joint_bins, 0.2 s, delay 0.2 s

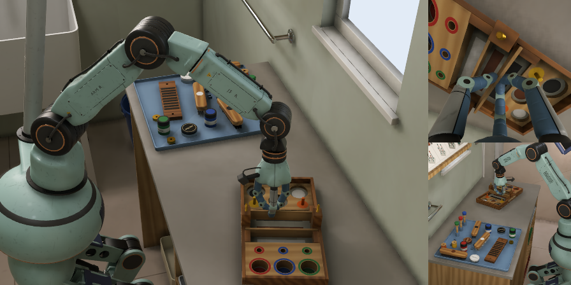R joints 31 28 86 -6 54 -99, 438 -329 51, -6 -19 -98, 31 93 -20, 3, tips 0 -12 146, 6 5 144, -6 5 144. Torso joints 162. Base. Camera -55 -1416 1189, 24 75 -61, 95 -30 0

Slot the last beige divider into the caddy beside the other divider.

131 130 126 135 129 121 0 128 128 128 128 128 128 128 128 128 128 128 128 128
